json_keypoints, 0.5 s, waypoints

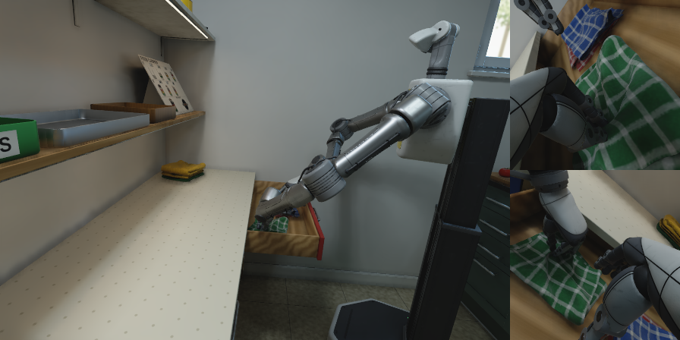R 540 24 812, 5 3 -100, 89 45 6, 104, tips 9 -10 133, 25 113 135, 7 113 135, -11 113 132. L 614 164 710, 20 2 -98, -35 94 -5, 0, tips 16 -38 135, 26 -53 135, 7 -55 136, -11 -52 132. Base. Camera 141 1264 1313, 43 -87 -26, -89 -46 7
{"right": {"points": [534.3, 20.8, 931.4, 485.1, -3.9, 808.1, 595.2, 52.0, 815.0], "thumb": [8.7, -10.2, 133.0], "index": [24.9, 112.6, 134.7], "middle": [6.8, 112.8, 135.2], "ring": [-11.1, 112.7, 131.6]}, "left": {"points": [589.9, 160.9, 827.3, 610.8, 173.3, 709.4, 617.8, 154.6, 710.3], "thumb": [16.4, -38.4, 135.2], "index": [25.5, -52.7, 135.3], "middle": [6.5, -54.8, 136.3], "ring": [-11.3, -51.5, 131.6]}, "base": [0.0, 0.0, 0.000]}

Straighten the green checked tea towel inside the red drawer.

{"right": {"thumb": [9.2, -9.7, 132.9], "index": [24.6, 112.7, 135.1], "middle": [6.8, 113.0, 135.1], "ring": [-11.3, 112.5, 131.6]}, "left": {"points": [599.4, 163.5, 827.2, 622.8, 177.2, 709.9, 629.4, 158.3, 710.7], "thumb": [18.4, -54.3, 130.3], "index": [23.3, -45.3, 132.8], "middle": [6.0, -49.0, 133.5], "ring": [-11.3, -51.4, 131.5]}, "base": [0.1, 0.0, 0.000]}
